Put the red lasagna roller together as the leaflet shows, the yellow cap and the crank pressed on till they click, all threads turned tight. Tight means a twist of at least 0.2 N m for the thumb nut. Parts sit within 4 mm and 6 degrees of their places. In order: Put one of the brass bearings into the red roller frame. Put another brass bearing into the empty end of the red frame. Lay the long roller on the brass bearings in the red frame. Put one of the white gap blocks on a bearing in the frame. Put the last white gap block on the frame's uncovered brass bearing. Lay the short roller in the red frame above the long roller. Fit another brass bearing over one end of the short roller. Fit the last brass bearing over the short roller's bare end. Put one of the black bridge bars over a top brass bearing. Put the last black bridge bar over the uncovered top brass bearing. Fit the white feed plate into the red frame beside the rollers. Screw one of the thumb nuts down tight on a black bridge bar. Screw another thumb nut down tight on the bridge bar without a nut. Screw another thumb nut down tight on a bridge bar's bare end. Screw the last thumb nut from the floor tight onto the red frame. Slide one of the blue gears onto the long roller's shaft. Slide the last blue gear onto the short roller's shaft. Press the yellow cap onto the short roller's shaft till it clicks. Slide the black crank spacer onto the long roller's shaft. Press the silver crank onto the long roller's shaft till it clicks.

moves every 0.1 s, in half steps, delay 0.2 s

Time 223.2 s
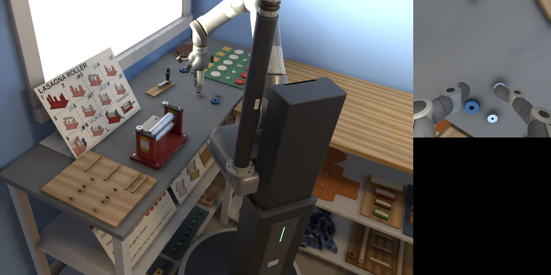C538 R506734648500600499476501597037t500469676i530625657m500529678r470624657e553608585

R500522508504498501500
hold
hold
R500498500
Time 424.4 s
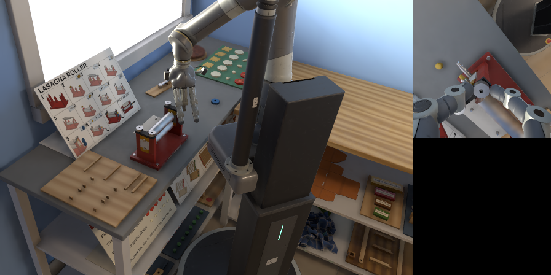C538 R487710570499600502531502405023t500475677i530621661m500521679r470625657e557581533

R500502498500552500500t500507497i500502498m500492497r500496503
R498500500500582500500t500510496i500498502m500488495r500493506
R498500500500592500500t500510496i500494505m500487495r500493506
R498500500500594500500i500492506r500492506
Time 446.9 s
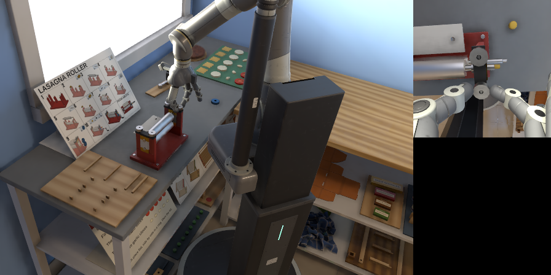C538 R487712570499600498538502592025t500474675i530605672m500522677r470599675e553581531

R500498500500402500500
R500498500500406500500i500505497m500502500r500506497
R500500500500434500500
R500500500500472500500r500505497
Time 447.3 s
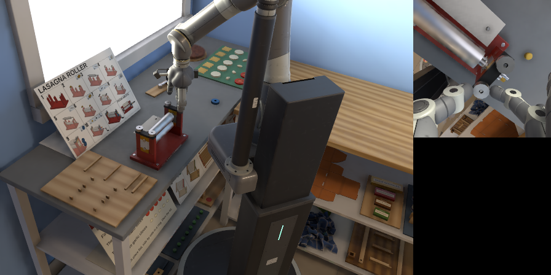C538 R487712570501600498459502591025t500474675i530607671m500522676r470602674e553581532

hold
hold
R500500500498504500500t500497501i500515488m500499502r500521485
R498500500498506500500
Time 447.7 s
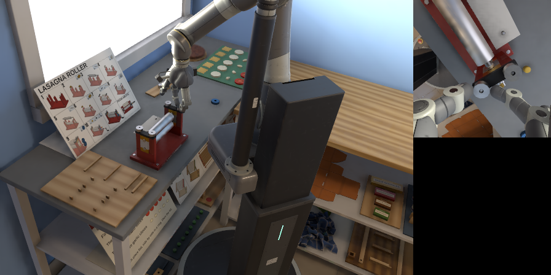C538 R487712570501600499454502589025t500474675i530610669m500523677r470604672e553581532

R498502500500508500500i500512490m500498501
R500502498500510500500m500496501
R502502498500520500500
R502504498500532500500m500495500
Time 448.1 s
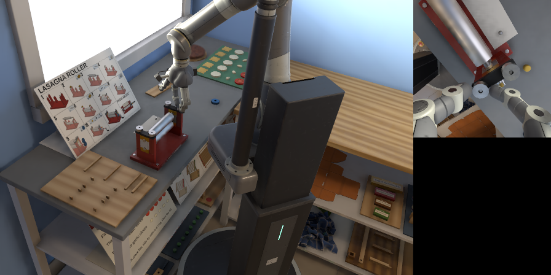C538 R486711570501600498459502591026t500472676i530624658m500521678r470624658e553581532

R502504498498548498500t500508498i500499501m500489496r500498502
R504504499498560498500t500520493i500496504m500473486r500493506
R502502498500564500500t500530487i500492506m500457474
R503500497500558500500t500531485i500491507m500454470r500492506
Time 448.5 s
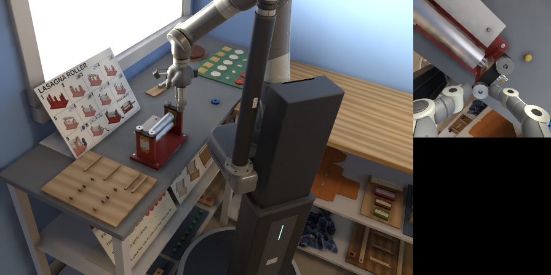C538 R487712571501600498492502600019t500475675i530623658m500517677r470622659e553581532

R500500498500536500500t500532485i500492506m500453471r500492506
R500500498t500531485i500492506m500453470r500492506
Ri500492505r500492505
Ri500492505r500492505
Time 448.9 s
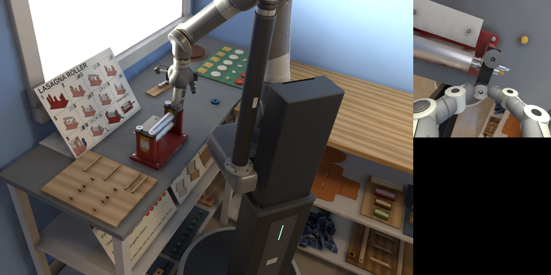C538 R487712570500600498520502598017t500477674i530611668m500517677r470611668e553581531

R500500498498504500500i500492505r500492505
R500500498500518500500i500492505r500492505
R500500498500532500500
R500500498500524500500
